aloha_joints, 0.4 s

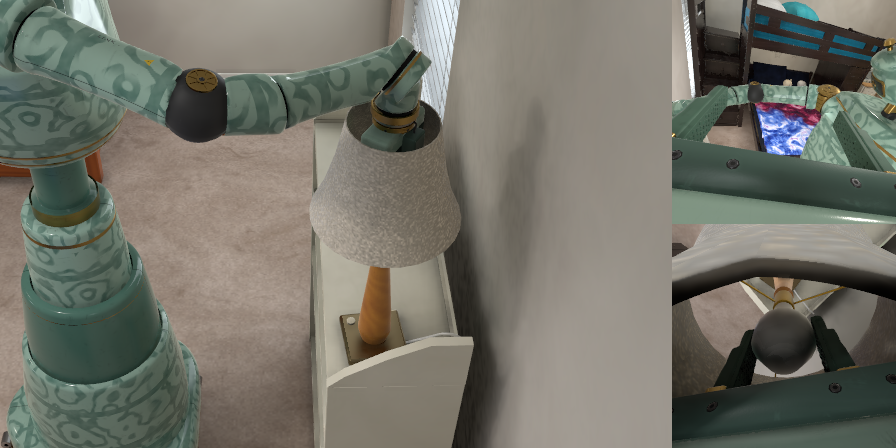R joints 77 29 -81 58 111 -103 96, 569 -250 383, 0 0 -100, 57 82 0, 55. L joints 81 33 -30 85 -68 99 -64, 387 114 873, -32 -94 -7, -95 32 2, 110. Torso joints 601. Camera 407 -1314 1339, 6 71 -70, 100 -5 3
[1.416, 0.573, -0.517, 1.480, -1.186, 1.726, -1.121, 1.00, 1.337, 0.498, -1.411, 1.016, 1.931, -1.800, 1.677, 0.50, 0.601]

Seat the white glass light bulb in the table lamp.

[1.415, 0.572, -0.518, 1.478, -1.186, 1.726, -1.123, 1.00, 1.385, 0.497, -1.533, 1.002, 1.991, -1.726, 2.547, 0.45, 0.601]
